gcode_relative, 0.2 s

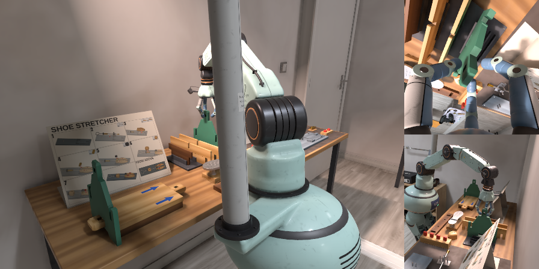R 576 -317 214, 0 0 -100, 1 -100 0, 37, tips 0 -27 146, 23 13 146, -23 13 146. Base. Camera -367 546 510, 72 -63 -30, -66 -75 -1

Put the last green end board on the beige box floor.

G91 G1 X0.3 Y-0.2 Z-27.8 A0.0 B0.0 C0.0 S36.2
